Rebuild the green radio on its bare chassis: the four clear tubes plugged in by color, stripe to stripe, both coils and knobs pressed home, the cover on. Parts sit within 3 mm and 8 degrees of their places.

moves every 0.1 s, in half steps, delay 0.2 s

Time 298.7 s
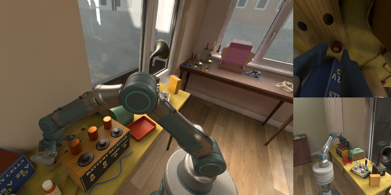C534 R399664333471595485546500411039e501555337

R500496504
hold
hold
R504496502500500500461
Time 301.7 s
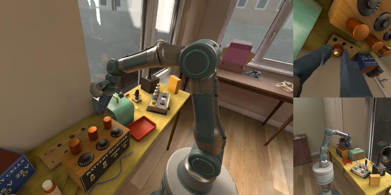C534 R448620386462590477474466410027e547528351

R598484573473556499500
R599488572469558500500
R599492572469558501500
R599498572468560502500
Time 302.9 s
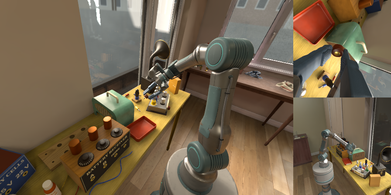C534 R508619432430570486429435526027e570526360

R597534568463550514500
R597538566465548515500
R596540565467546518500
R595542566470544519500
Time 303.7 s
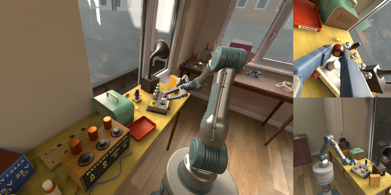C534 R548634461413549509484456588027e589539386

R584554570483530519500
R574560574485526518500
R565568575486522517500
R545572572492514512500
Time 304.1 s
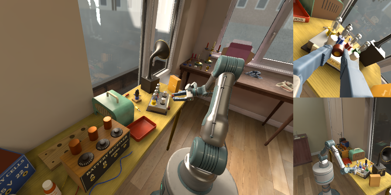C534 R566645476411539523511470595027e602552398

R525572564496510508500
R504556552
R490540539
R489518521
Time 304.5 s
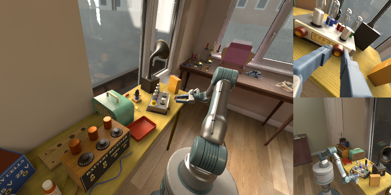C534 R577659491410532530524479595027e610570410

R494506504
hold
hold
hold
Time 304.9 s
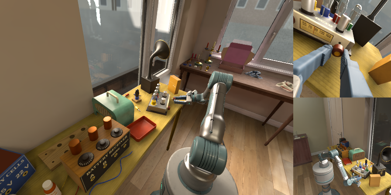C534 R576665496410531531525479595027e610576414

hold
R498498498
R496498496
hold
hold
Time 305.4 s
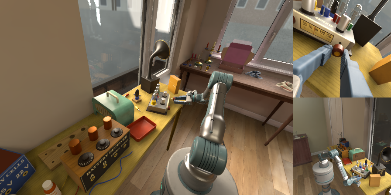C534 R576665496410532531525479595027e610576414

hold
R498496498
R494496500
R490496503
R488496505
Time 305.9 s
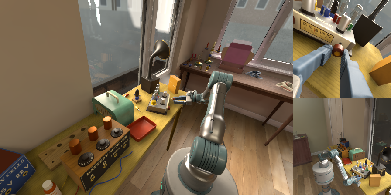C534 R575665496410532531525479595027e610576414

R488498503
R490498501
R490498501
R488496501
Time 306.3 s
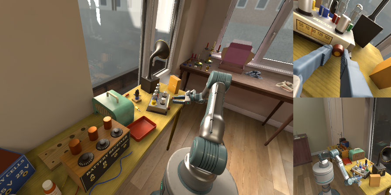C534 R573665497410532531525479595027e608576415

R488496501
R488496501
hold
hold
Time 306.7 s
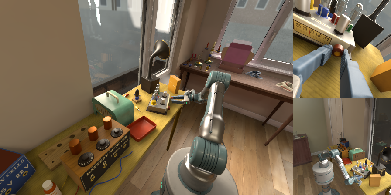C534 R571665498410532531525479595027e607576415

hold
R490496499
R482496501
R484498501
hold
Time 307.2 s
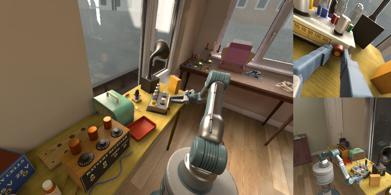C534 R569665498410532531525479594027e606576415

R496496498
R500496496
hold
hold
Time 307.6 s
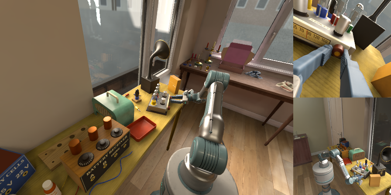C534 R568665498410531531525479594027e606576416

R502496496
hold
hold
R504496496
hold
hold
R500496498500500500500
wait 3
R500498498500500500500
hold
hold
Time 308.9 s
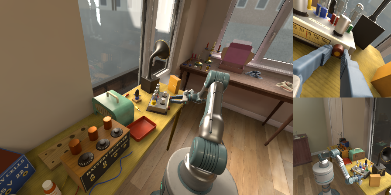C534 R568665498410531532526478594027e606576416

hold
R500498498500500500510
R500498498500500500509
hold
hold
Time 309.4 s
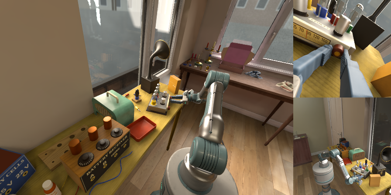C534 R568665498410530532526478594027e606576416

hold
hold
hold
R502496498498498498500
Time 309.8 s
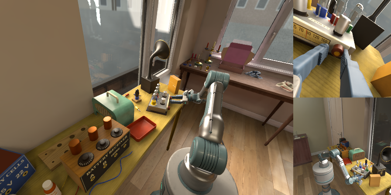C534 R568665499410531532526478594036e606576416

R510494497
R529488490
R545478479502496498500
R543454457508486493500
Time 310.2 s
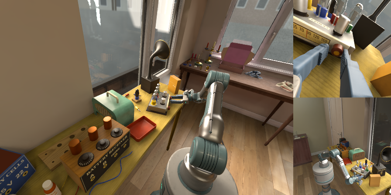C534 R569665498410532531525479595036e606576416

R524434436515474487500
R487424424520466482500
R451424423523460479500
R424428426524456477500
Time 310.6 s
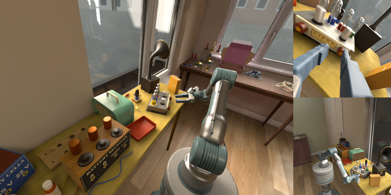C534 R577655489409535523512471595036e609570410

R412436431525452475500
R407442434526450473500
R406446437530448474494
R403446439528448475500
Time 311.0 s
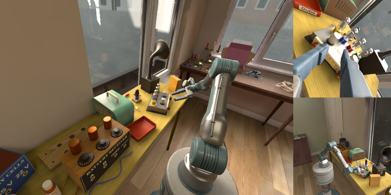C534 R562642475413549502478456587036e599554401

R405448441529448474500
R404450442529446473500
R404454445529446473500
R403458446529446472500
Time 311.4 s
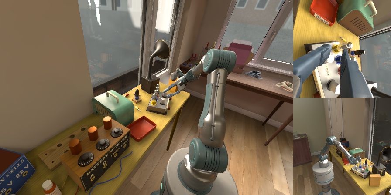C534 R542631463426566484440448561030e584543392

R403460447530446472500
R402462448531446473500
R401466452531448473500
R398472457530448473500
